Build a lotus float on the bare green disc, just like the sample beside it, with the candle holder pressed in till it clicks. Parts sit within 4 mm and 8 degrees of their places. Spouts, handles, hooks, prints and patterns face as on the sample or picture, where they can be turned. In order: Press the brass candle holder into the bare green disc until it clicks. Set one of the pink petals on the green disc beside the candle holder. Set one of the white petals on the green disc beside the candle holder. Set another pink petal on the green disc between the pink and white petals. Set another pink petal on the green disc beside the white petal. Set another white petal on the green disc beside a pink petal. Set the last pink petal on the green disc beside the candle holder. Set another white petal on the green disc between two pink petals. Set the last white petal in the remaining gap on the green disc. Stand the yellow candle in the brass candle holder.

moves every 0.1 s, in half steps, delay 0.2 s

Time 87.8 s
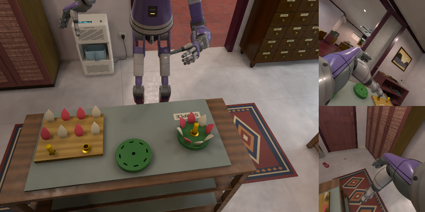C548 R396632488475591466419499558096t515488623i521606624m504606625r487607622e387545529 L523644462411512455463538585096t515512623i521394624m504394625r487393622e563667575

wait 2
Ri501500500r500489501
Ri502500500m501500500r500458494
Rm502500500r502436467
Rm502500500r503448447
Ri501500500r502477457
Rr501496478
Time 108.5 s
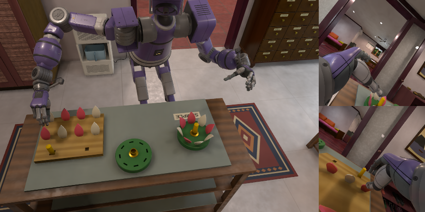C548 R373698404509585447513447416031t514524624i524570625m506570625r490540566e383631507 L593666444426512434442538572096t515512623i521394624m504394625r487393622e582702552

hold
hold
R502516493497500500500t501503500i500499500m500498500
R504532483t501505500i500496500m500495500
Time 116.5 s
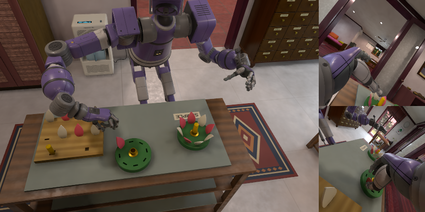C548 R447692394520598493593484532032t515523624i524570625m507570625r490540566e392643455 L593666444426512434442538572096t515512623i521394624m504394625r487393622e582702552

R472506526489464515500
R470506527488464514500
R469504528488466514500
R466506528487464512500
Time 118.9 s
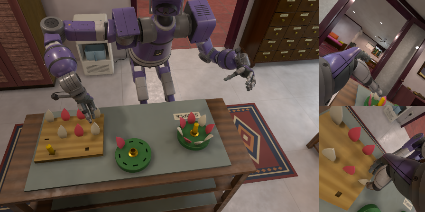C548 R423701412534581453487554583032t515523624i524570625m507570625r490540566e384627477 L593666444426512434442538572096t515512623i521394624m504394625r487393622e582702552

R500502497t500502500i499499500m500497500
R506514492t500504500i499496500m500495500
R512526484
R517532480t499504500i500497500m500495500
R514532479t499503500i500496500m500495500
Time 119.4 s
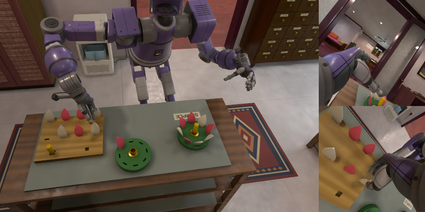C548 R424703411533582453487554583026t516526624i523568625m507566625r490540566e384629474 L593666444426512434442538572096t515512623i521394624m504394625r487393622e582702552

R511528485t500503500m500495500
R508518490t500503500i500496500m500495500
R503508494t500504500i500496500m500495500
Rm500495500
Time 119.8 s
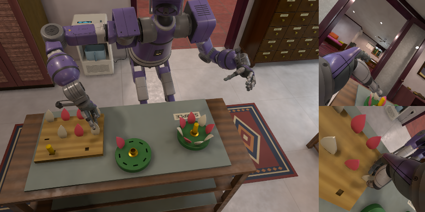C548 R427709407533582453487553584018t515529624i523563625m507561625r490540566e385633470 L593666444426512434442538572096t515512623i521394624m504394625r487393622e582702552

Rt500504500i500496500m500495500
R500500500t500504500i500496500m500495500
Rt500504500i500496500m500495500
R500498500t500504500i500496500
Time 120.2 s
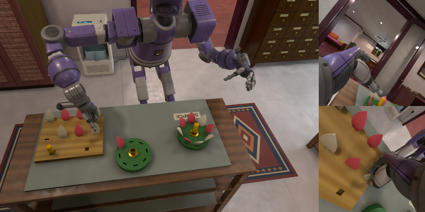C548 R427710406533581453487554583008t515534624i523559625m507554625r490540566e385633469 L593666444426512434442538572096t515512623i521394624m504394625r487393622e582702552

R500488500t500499500i500496500m500500499
R503476500500502500500i500496500
R507456499500504500500t500502499m499498499
R519444497500506500500t501516495i499495498m499491497r500500499
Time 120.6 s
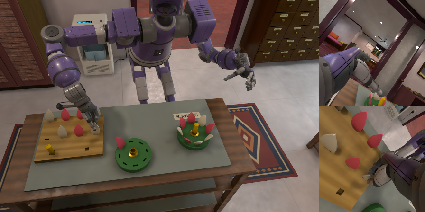C548 R427708406533581453488554583004t515534625i523554625m507553626r490540566e385633470 L593666444426512434442538572096t515512623i521394624m504394625r487393622e582702552

R543452491503512500500t503529488i497489495m498485493r500500497
R571470486504520502500t505537481i496484491m498482489
R592488482506528500500r500500497
R603498480507534499500m496481489r500500497
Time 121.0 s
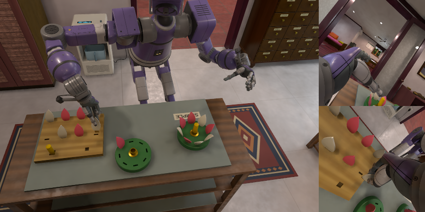C548 R434698405529582451494553585000t516537624i523552625m508551625r490540564e386635466 L593666444426512434442538572096t515512623i521394624m504394625r487393622e582702552

R607500478507538499500t504535482m497481488
R607500478506538497500r500500497e551544422
R609498480506540497500e558538424
R609498480506540497500r500501497e565536425
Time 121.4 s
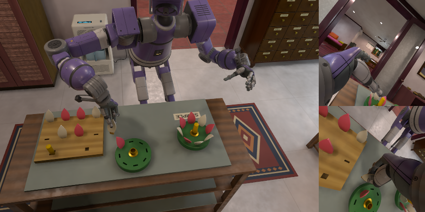C548 R455698401517584449515549586000t516538624i524552624m506551626r490540561e395645450 L593666444426512434442538572096t515512623i521394624m504394625r487393622e582702552

R603500480506536497500e568534433
R596502481506530497500e569530440
R570508485503522497500r500501498e550518460
R544514492503516497500e529512479
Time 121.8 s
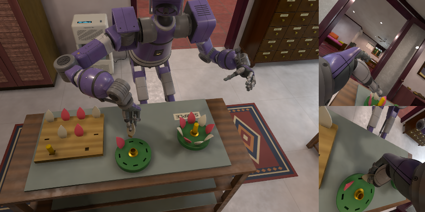C548 R477697396504586450539545581000t516538624i524552624m506551626r490541558e410653435 L593666444426512434442538572096t515512623i521394624m504394625r487393622e582702552

R520516495e515510492
R506518500r500502499
R500512500499500499500
hold
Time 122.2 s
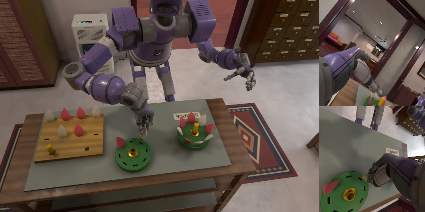C548 R485701395500588452547543577000t516538624i524552624m506551626r490542556e414655432 L593666444426512434442538572096t515512623i521394624m504394625r487393622e582702552

hold
hold
R496502496501496501500
R495506491501492501500t503534482m498480487
R493506490504492502500
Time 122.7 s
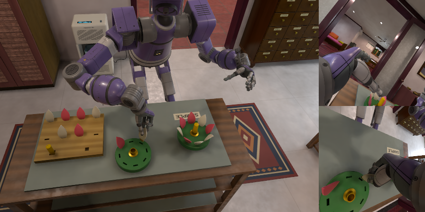C548 R485702395501587451547543577000t516538624i524552624m506551626r490544555e414655432 L593666444426512434442538572096t515512623i521394624m504394625r487393622e582702552

R495506491504494502500
R497508494501496501500
R499512499
R500514500
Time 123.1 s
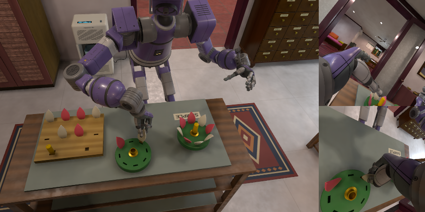C548 R484703393502588453542542581000t515538624i524552624m506551626r490544555e415656432 L593666444426512434442538572096t515512623i521394624m504394625r487393622e582702552

R500514500
R499516499
R497518497
hold
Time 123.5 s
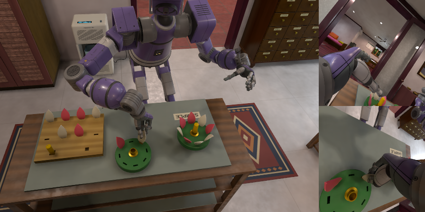C548 R484706393502588453542542581000t515538624i524552624m506551625r490544555e415657432 L593666444426512434442538572096t515512623i521394624m504394625r487393622e582702552

R499506499
hold
hold
R497514497i496485493m498480486
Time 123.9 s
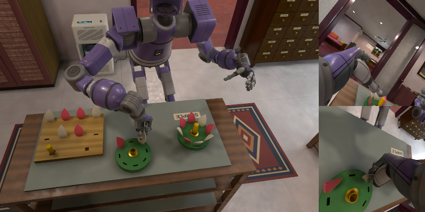C548 R484707393502588453542542581000t515538624i524552624m506551625r490544555e415657432 L593666444426512434442538572096t515512623i521394624m504394625r487393622e582702552

R496522496
R496518498
hold
Rt504536482m498482489
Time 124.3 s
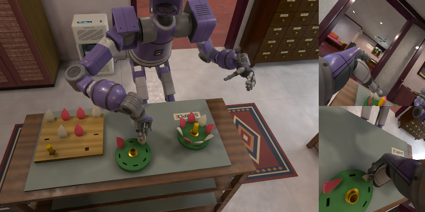C548 R484708393503588453542542581000t515536624i527550624m506550624r490544555e415658433 L593666444426512434442538572096t515512623i521394624m504394625r487393622e582702552

R496512496
Rt503528488i494490495m498486492
R497506497t501510497i498497499m500495497
R500498500t500499500i501500500m500500499
R500490503t500499500i501501500m500501500
R500476508t500498500i501501500m500501500
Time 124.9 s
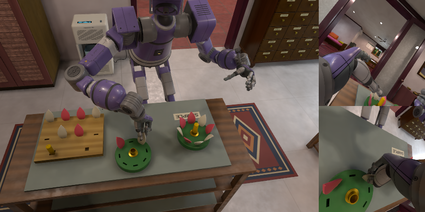C548 R484708393502588453542542581000t515536624i526551624m507551625r490544555e415657432 L593666444426512434442538572096t515512623i521394624m504394625r487393622e582702552

R499450517t500498499i500502499m500502499
R496432525t500495500i501507500m500507500r500499502
R485434525500496500500t500490500i500513500m499515499r500498506
R468450524500492500500t500490501i499515501m499517500r500497506
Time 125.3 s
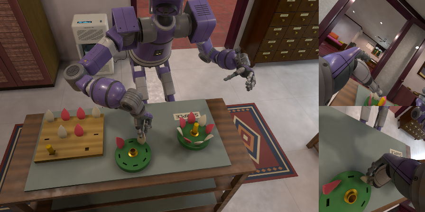C548 R484701395502588453542542581006t515533624i528553624m507555625r490544555e413654433 L593666444426512434442538572096t515512623i521394624m504394625r487393622e582702552

R438472521497490500500t500494500i497510501m499511500r500498507
R413492517496486501500i497505501m500503501r500499505
R397504518497482503500i497502501r500500504
R393506516496478501500i498501500
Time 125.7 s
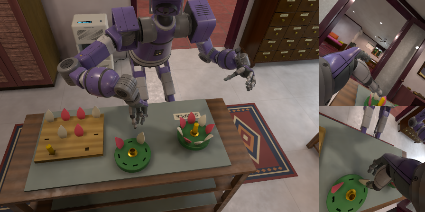C548 R474692400505587452537543582031t515524624i526568625m506571625r490540563e403649440 L593666444426512434442538572096t515512623i521394624m504394625r487393622e582702552

R393506516496472501500
R393506516496470501500
R393508516493468501500
R390508516493466501500
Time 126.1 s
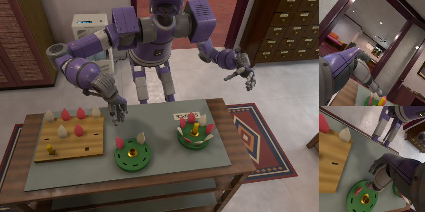C548 R452693404513586451521546586031t515523624i524570625m506570626r490540566e390640457 L593666444426512434442538572096t515512623i521394624m504394625r487393622e582702552

R393508516493468501500e474456572
R390508516494472500500
R393506516494476500500
R393508516496480501500
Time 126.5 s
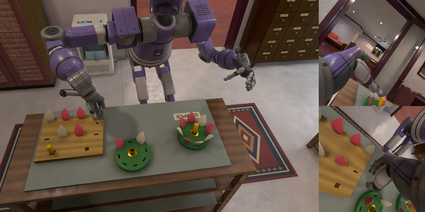C548 R429694407525583451501551586032t515523624i524570625m506570626r490541566e384630473 L593666444426512434442538572096t515512623i521394624m504394625r487393622e582702552

R409516510497484500500
R429524502497488500500
R459526497
R487522495
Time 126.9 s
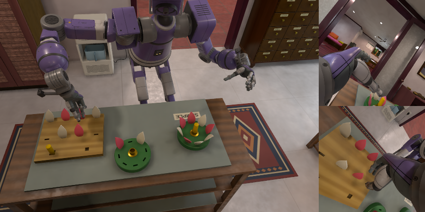C548 R408697410532582452490553584032t515523624i524570625m506570626r490541566e383625480 L593666444426512434442538572096t515512623i521394624m504394625r487393622e582702552

R500512497500498500500
hold
R500500500
hold
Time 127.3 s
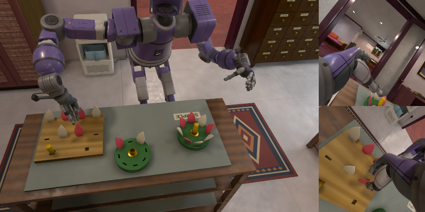C548 R405701409534581453488554583032t515523624i524570625m506570626r490541566e383626480 L593666444426512434442538572096t515512623i521394624m504394625r487393622e582702552

R501502499t500502500i500498500m500496499
R506514492t500504500i500495500m500494499
R512528484m500495500
R514534479t500504500i500495500m500496500
R514534479t499503500i500495500m500496500
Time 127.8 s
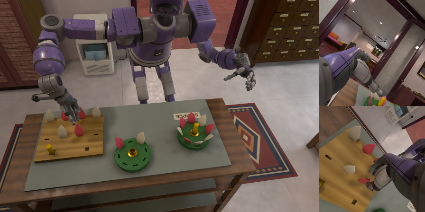C548 R406703408533581453488554584025t515526624i524567625m506565625r490541566e384627477 L593666444426512434442538572096t515512623i521394624m504394625r487393622e582702552

R511528485t499503500i500495500m500495500
R508520490t500503500i500495500m500495500
R503510494t500504500i500495500m500495500
Rt500504500i500495500m500495500
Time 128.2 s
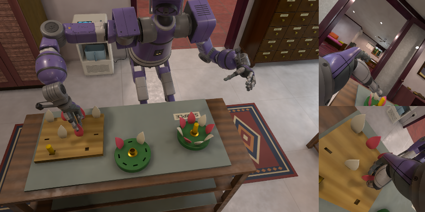C548 R409709404534581453488554584016t515529624i524561625m506560625r490541566e384631473 L593666444426512434442538572096t515512623i521394624m504394625r487393622e582702552

Rt500504500i500495500m500495500
Rt500504500i500495500m500495500
Rt500504500i500495500m500496500
R500498500t500502500m500497500
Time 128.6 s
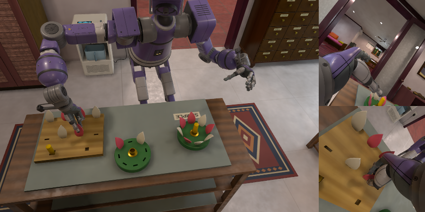C548 R409710404533581453488554584006t515534624i524555626m506554625r490541566e384631472 L593666444426512434442538572096t515512623i521394624m504394625r487393622e582702552

R500488500t501513495i498494497m499494496r500500499
R501474499t503526489i496488494m499488493r500500497
R507454499t505536481i495484491m498484489
R519442497501500501500t505534482r500500497
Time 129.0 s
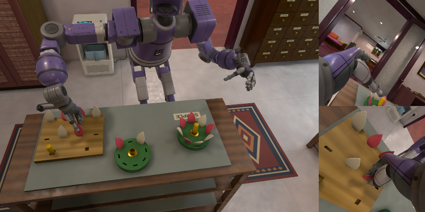C548 R409708404533581453488554584001t515536624i524552625m506552625r490541565e384630473 L593666444426512434442538572096t515512623i521394624m504394625r487393622e582702552

R544452495t504534482i495483492m496483490r500500497
R573472491503496500500t505534482i492487494m497481489
R591488487506494500500r500500497
R603496485506494500500i494485492m497480488
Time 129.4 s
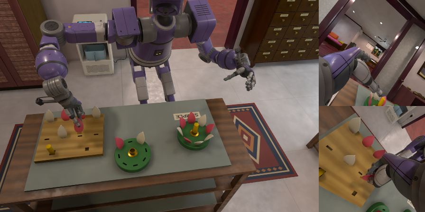C548 R416698403533582453487553584000t515538623i526550624m507553625r490541561e385631471 L593666444426512434442538572096t515512623i521394624m504394625r487393622e582702552

R608500485507492502500r500501497
R607500487508492500500
R608500485508492500500t506533483i498481491m498482489r500501498e540546426
R607500484506492500500e551536422
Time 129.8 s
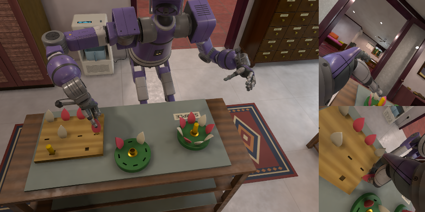C548 R437697400534585459482549585000t515538623i520553625m506551625r490541558e390641457 L593666444426512434442538572096t515512623i521394624m504394625r487393622e582702552

R604500484506494500500i499479490m498484490r500501499e555534426
R591502487506496500500
R571508492503496500500
R544514495
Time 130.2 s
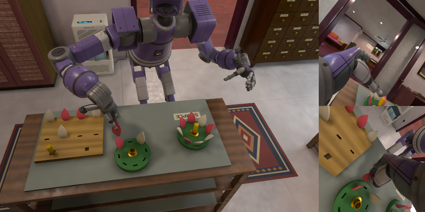C548 R460697397536587465478544587000t516538623i522553626m506550625r490542556e401648442 L593666444426512434442538572096t515512623i521394624m504394625r487393622e582702552

R520518498500498500500
R506518500
R500512500t503533483i497480490r500501499
hold
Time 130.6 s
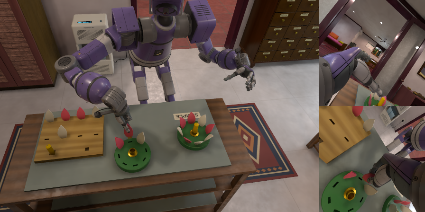C548 R468700397536587466476543587000t516538623i522553626m507550625r490543556e405651438 L593666444426512434442538572096t515512623i521394624m504394625r487393622e582702552

hold
R502502493502490509500
R503506489503480516500
R505508487503476519500
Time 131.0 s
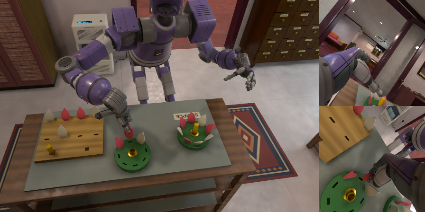C548 R468701397536587467475543587000t516538623i522553626m507551625r490544555e407652437 L593666444426512434442538572096t515512623i521394624m504394625r487393622e582702552

R503506489502480514500
R503508494
R500510497500498503500
R500514500
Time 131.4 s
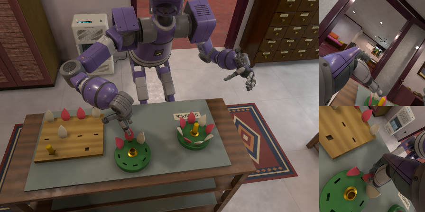C548 R469703394530592474458537583000t516538623i522553626m507551625r490544555e412653433 L593666444426512434442538572096t515512623i521394624m504394625r487393622e582702552

R500516500
R500516500t502533484
R499516499
hold
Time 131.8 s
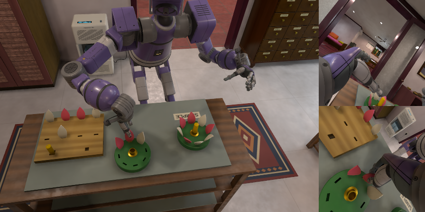C548 R469706394530592474457537582000t516538623i522553626m507550625r490544555e413654433 L593666444426512434442538572096t515512623i521394624m504394625r487393622e582702552

hold
hold
R500514497
R500522494
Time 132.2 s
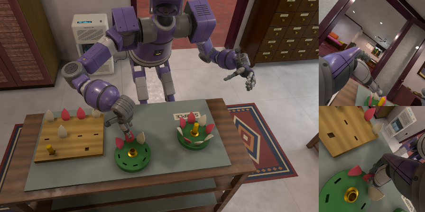C548 R468707394530592474457537582000t515538624i522553625m507551625r490544555e413654433 L593666444426512434442538572096t515512623i521394624m504394625r487393622e582702552

R499520496
hold
hold
R500508497501500501500t503526488i498485493m498488493
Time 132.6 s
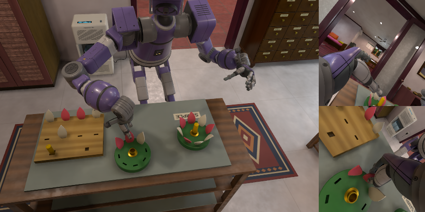C548 R468708394530592473457538582000t515538624i522553625m507550625r490544555e413655433 L593666444426512434442538572096t515512623i521394624m504394625r487393622e582702552

R500498500t501509497i500495498m499496498
R497488503t500499500i499500500m499500500
R493476504i498501500m499501500
R490450509t499499500i498501500m500501500
R484432515t499498499i499502499m500502499
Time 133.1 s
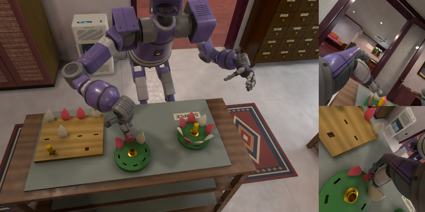C548 R468707394529592474457537582003t516535624i523554626m507552625r490544555e412654433 L593667444426512434442538572096t515512623i521394624m504394625r487393622e582702552

R476436519499502499500t499495500i500507500m500506499r500499502
R469450523t500489500i500513499m499514499r500499505
R449472533500504497500t500489501i501514500m500515500r500499505
R433492542499506496500t500493501i501509500r500499505
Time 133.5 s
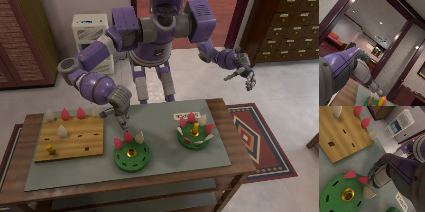C548 R464694398530592473458538582010t515532624i522559626m507556625r490543556e407649437 L593666444426512434442538572096t515512623i521394624m504394625r487393622e582702552

R420504551497508494500r500499505
R411506557495510494500r500499504
R410508555493512493500r500499504
R411508557495514491500r500499502
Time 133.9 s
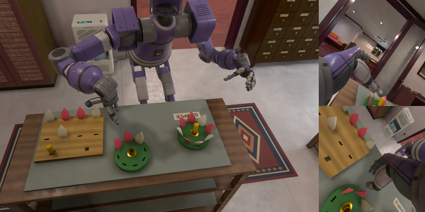C548 R449692407531590470464541584031t515524625i523570625m507569625r490541563e392641454 L593666444426512434442538572096t515512623i521394624m504394625r487393622e582702552

R407508558495516491500e460432623
R405506559493516493500e476434622
R409506558493514493500e489444616
R409508558495512494500e499452606
